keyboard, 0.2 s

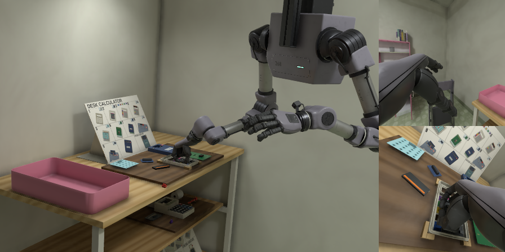R 3 624 2043, -2 100 -3, -75 1 66, 0, tips 15 37 109, 21 53 110, 5 45 63, -12 42 56, -28 40 51. L 222 308 1392, -80 59 14, 50 52 69, 96, tips 15 12 123, 26 -105 124, 5 -106 125, -16 -106 122, -40 -102 103. Base. Camera 1433, 1 21 98, 100 -7 0

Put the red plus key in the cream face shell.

R> z4 thumb 0 -3 0 index 1 5 0 middle 0 0 5 ring 0 -3 6 little 1 -2 5
